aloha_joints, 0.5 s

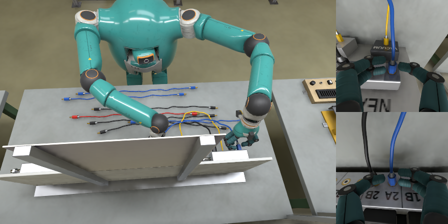R joints 112 19 -84 55 80 -79 -27, 631 43 63, 31 -9 -95, 2 100 -9, 25, tips 0 -22 129, 12 19 130, -12 20 130. L joints 106 75 -74 74 93 -82 -65, 632 376 187, 29 1 -96, -2 100 0, 23, tips 0 21 129, 12 -20 131, -12 -20 130. Torso joints 438. Base. Camera 825 58 931, -43 6 -90, 7 100 3
[1.856, 1.317, -1.300, 1.296, 1.631, -1.427, -1.137, 0.18, 0.000, 0.021, 0.129, 0.012, -0.020, 0.131, -0.012, -0.020, 0.130, 1.963, 0.325, -1.466, 0.964, 1.393, -1.385, -0.476, 0.19, 0.000, -0.022, 0.129, 0.012, 0.019, 0.130, -0.012, 0.020, 0.130, 0.438, 0.000, 0.000, 0.000]

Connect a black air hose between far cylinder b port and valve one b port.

[1.912, 1.367, -1.270, 1.352, 1.638, -1.517, -1.072, 0.21, 0.000, 0.023, 0.129, 0.012, -0.022, 0.131, -0.012, -0.022, 0.130, 2.009, 0.383, -1.432, 1.081, 1.411, -1.460, -0.391, 0.22, 0.000, -0.024, 0.130, 0.012, 0.022, 0.130, -0.012, 0.022, 0.130, 0.438, 0.000, 0.000, 0.000]
